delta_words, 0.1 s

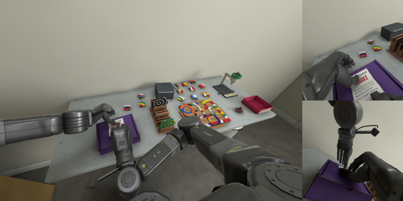R -149 455 273, -31 64 70, -15 -76 63, 3, tips 15 37 124, 22 54 126, 5 57 124, -12 51 121, -28 53 109. L -192 468 365, 34 92 20, 27 11 -96, 35, tips 17 -22 124, 21 -72 125, 4 -72 125, -13 -73 122, -28 -75 109. Base. Camera 546, 1 69 73, 100 -2 0

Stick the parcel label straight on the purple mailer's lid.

R right 0 tipaway 0 open 24t500485500i500514500m500511501r500515500l500514500 L down 4 near 1 tipaway 0 open 3t497503501i500500500m500500500r500500500l500500500 B500500500
